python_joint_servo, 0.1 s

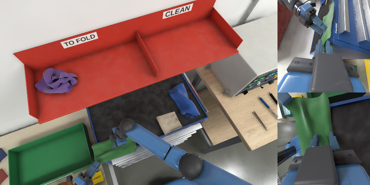R joints -35 57 30 23 -72 -60, 604 248 19, 0 46 -89, 100 0 0, 36. L joints 46 17 73 80 -101 -169, 524 364 33, 56 -81 -17, -28 1 -96, 13. Torso joints 740. Base. Camera 390 156 991, 42 -14 -90, -37 -93 -2
right.servo_j([-0.605, 0.987, 0.516, 0.407, -1.249, -1.050])
right.gripper.move(0.036)
left.servo_j([0.800, 0.297, 1.269, 1.400, -1.765, -2.952])
left.gripper.move(0.013)
torso.move(0.740)
base.move(0.000, 0.000, 0.000)

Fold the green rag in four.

right.servo_j([-0.605, 0.993, 0.502, 0.408, -1.242, -1.053])
left.servo_j([0.824, 0.303, 1.266, 1.400, -1.789, -2.953])
